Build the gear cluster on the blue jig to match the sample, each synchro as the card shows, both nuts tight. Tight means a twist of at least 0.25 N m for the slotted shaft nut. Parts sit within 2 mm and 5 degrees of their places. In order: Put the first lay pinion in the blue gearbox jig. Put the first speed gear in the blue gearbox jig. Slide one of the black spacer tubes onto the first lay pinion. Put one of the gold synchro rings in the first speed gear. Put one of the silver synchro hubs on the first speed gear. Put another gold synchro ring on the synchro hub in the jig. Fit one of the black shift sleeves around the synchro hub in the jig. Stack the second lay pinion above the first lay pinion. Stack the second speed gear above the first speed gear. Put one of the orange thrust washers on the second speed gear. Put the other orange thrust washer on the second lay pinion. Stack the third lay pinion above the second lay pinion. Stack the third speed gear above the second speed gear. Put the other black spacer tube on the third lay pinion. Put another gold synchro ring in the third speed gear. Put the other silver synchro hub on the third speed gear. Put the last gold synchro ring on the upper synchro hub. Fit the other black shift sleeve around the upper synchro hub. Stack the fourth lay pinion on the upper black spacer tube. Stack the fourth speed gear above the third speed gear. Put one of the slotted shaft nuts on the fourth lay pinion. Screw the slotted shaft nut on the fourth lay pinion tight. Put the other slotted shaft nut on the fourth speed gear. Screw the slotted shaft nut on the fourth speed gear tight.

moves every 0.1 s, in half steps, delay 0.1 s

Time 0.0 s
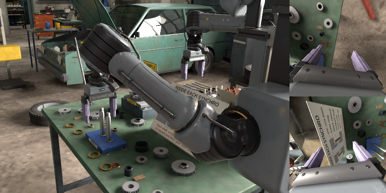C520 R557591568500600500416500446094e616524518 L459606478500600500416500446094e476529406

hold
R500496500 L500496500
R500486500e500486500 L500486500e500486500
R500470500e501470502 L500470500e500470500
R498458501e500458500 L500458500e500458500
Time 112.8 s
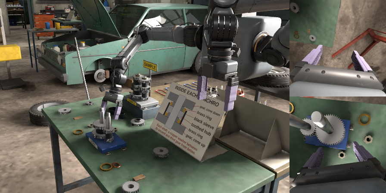C520 R452656596475592471424500565094e498554674 L550574435500600500555500417094e623497452

R494492547497532503500
R486508550497532503500
R479520553498534505500
R475528554498534505500
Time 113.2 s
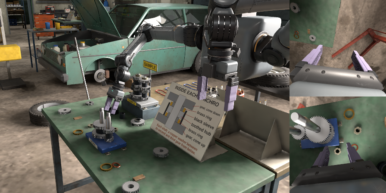C520 R451654606465591476443501582056e504554681 L550574435500600500555500417094e623497452

R472532551498532505500
R472534546498532505500
R476536539498534505500
R479534531498534507500
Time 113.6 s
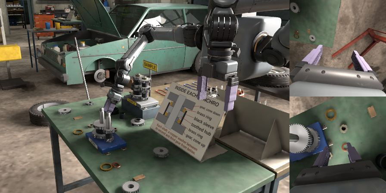C520 R445661617457589484466501594056e506555682 L550574435500600500555500417094e623497452

R486530524500532506500e480504480
R491526516500528504500e480502482
R493518509500522504500
R500516504
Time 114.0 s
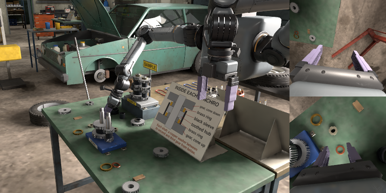C520 R441667622451587494489501599056e502556678 L550574435500600500555500417094e623497452

R500510500
R500504500
hold
hold
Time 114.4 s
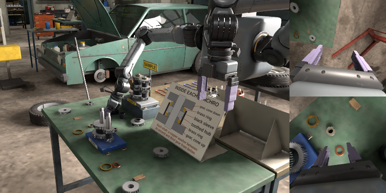C520 R441670623450586497494500600056e501557677 L550574435500600500555500417094e623497452

hold
hold
R502502499
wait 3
R501514502
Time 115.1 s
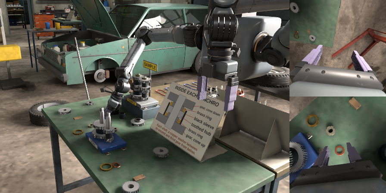C520 R441670623450586497494500600056e501557677 L550574435500600500555500417094e623497452

R501528502502502499500
R501538502
R499538498
R501534502
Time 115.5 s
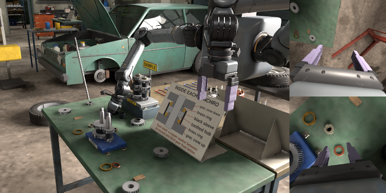C520 R441676623450587498495500600056e498560673 L550574435500600500555500417094e623497452

R500522500
R500510500
hold
hold
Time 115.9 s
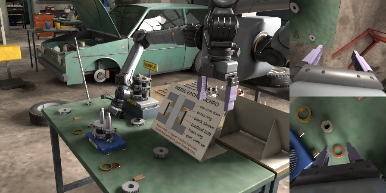C520 R442680623450587498495500600056e497562671 L550574435500600500555500417094e623497452

R500500500500500500460
R500500500500500500460
R500500500500500500460
R500500500500500500460
R500500500500500500461
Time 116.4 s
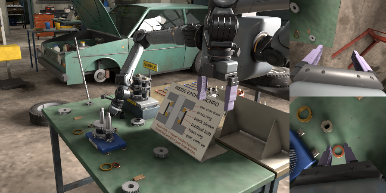C520 R442681623450587498495500600038e497562672 L550574435500600500555500417094e623497452

hold
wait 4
R500480500
R500456500
R499438496
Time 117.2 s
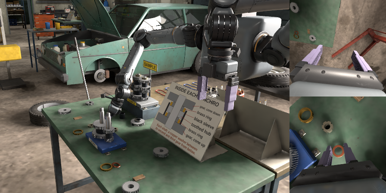C520 R442676623450586498495500600038e499560674 L550574435500600500555500417094e623497452

R498430490
R499420475500492500500
R501410463500482500500
R501406455500474500500
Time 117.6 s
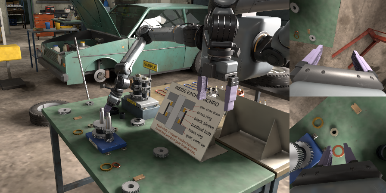C520 R442661619450586495490500600038e502556678 L550574435500600500555500417094e623497452

R501406451500468500500
R501412440500464500500
R502422429499464498500
R502436412499466498500
